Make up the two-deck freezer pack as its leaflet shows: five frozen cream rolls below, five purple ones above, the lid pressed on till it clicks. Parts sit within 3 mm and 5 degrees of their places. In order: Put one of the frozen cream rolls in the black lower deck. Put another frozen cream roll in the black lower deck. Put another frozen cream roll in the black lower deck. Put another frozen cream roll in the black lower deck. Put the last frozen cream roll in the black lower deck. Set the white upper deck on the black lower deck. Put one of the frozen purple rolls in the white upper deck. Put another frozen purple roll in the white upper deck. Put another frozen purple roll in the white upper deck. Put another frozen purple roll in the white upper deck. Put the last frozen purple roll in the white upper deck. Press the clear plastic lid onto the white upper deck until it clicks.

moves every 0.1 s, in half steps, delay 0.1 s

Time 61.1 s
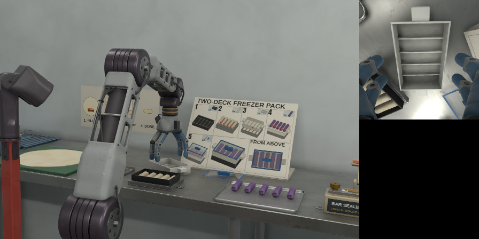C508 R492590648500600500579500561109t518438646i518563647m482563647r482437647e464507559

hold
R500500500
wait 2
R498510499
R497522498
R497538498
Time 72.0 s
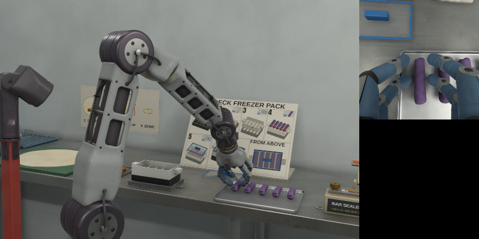C508 R550598603529580552593491463025t518479647i518520646m482520646r482479646e468497524

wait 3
R500502500
hold
hold
R501502498502500501500t500502500i500499500m500499500r500501500
Rt500505500i500496500m500496500r500504500
R501500498502500504500
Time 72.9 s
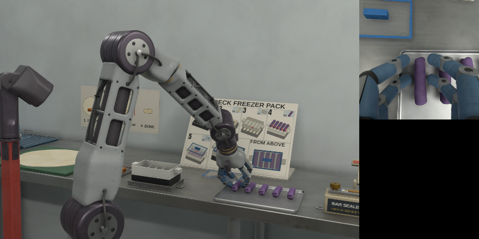C508 R550599603529580553593491463025t518479647i518520646m482520646r482479646e468497524

Rt500505500i500495500m500496500r500504500
Rt500504500i500495500m500496500r500504500
Rt500501499i500498499m500498499r500502499
hold
R502498501
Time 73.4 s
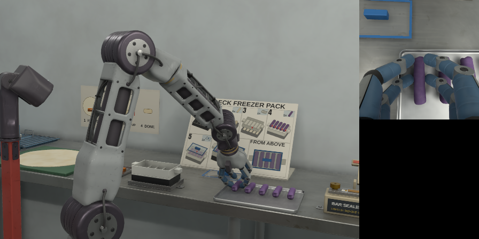C508 R551599603527580553593493463012t518486646i518514646m482517646r482483646e469497524

R500490500
R500480500
R498460499
R493442500499500502500
R476424504501500503500
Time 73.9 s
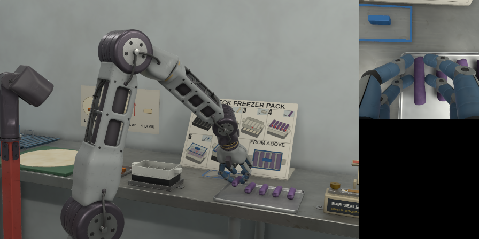C508 R550594603527580553593493463013t518485646i518515645m482517646r482483646e467497523

R456422509501500506500
R428440515501500506500
R404468518500500507500
R389490520502500508500
R386496521503500507500
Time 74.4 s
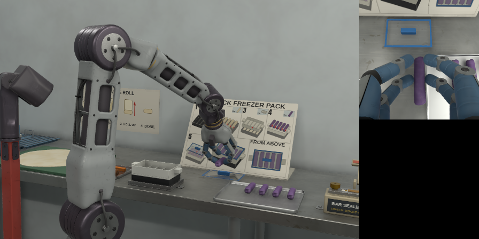C508 R534580606524581554593497463014t518485646i518515645m482517646r482483646e454495515

R385500522503500507500
R385500522502500508500
R385500522503500509500
R386498521503500509500
R386500521502500508500
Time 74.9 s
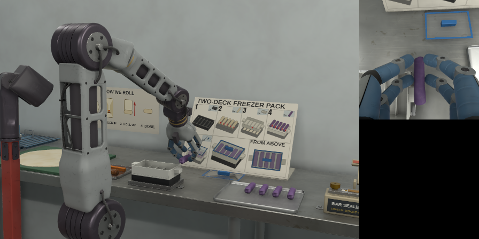C508 R505580612520581556593503462014t518485646i518515645m482517646r482483646e444495505

R388500522502500508500
R390502521502500508500
R399502520503500507500
R415510516
R436516513501498503500
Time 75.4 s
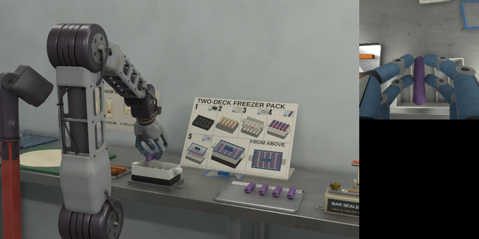C508 R478580617516581557592509462014t518485646i518515645m482516646r482483646e444495496

R464520507
R483518503
R496512499
hold
R500500500
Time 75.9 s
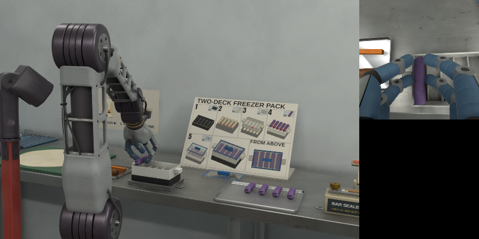C508 R471584618515581557592509463014t518485646i518515645m482516646r482483646e446495497

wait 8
R502500501
hold
R502500501
hold
hold
hold
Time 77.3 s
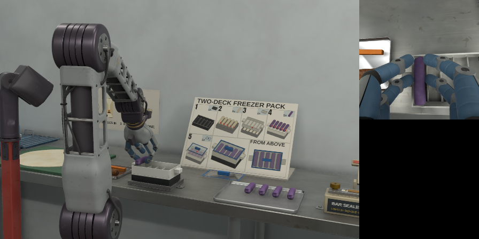C508 R472584618515581557592510463014t518485646i518515645m482516646r482483646e446495497

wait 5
Rm500499500r500501500
Rt500498500i500502500m500501500r500499500
Rt500495501i500505501m500503501r500497501
Rt500495501i500506501m500504501r500496501
Rt500496501
R500498500m500502500r500498500
R506490499
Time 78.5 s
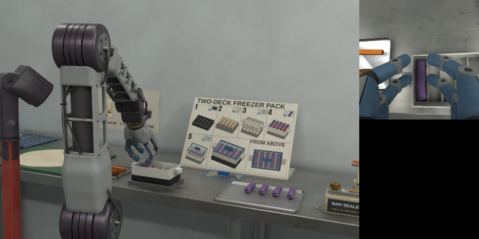C508 R472584618515581557592510463024t518480647i518520646m482520647r482480647e446495497

R514482497
R542480491
R571482487
R597490480498502496500
R608496478498502492500
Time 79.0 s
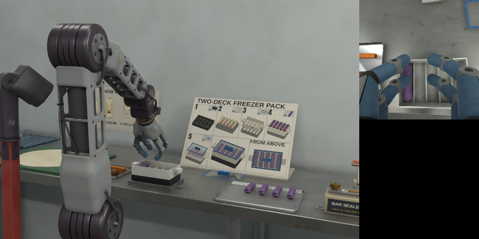C508 R482580616514581557592510463025t518479647i518521646m482521647r482479647e444495497

R612500475497500491500
R614500476498500492500
R614500476497502491500
R614500476497502491500
R612500475497502491500
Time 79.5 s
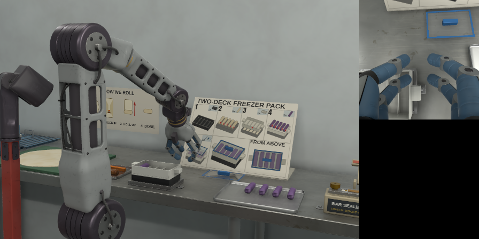C508 R507580611519581555592504462025t518479647i518521646m482521647r482479647e444495504

R612502475497502491500
R612502475497500491500
R614500476498500492500
R614500476499502490500
R611504477498502489500
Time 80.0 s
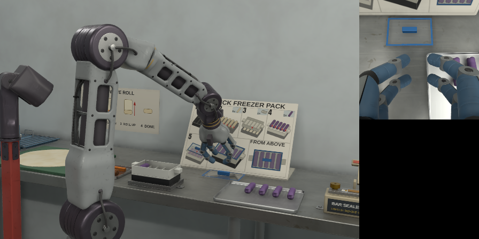C508 R538580604525581553592496462025t518479647i518521646m482521647r482479647e453495514

R600518479497502491500
R586532482497502493500
R561544487499500494500
R536548493
R515542495
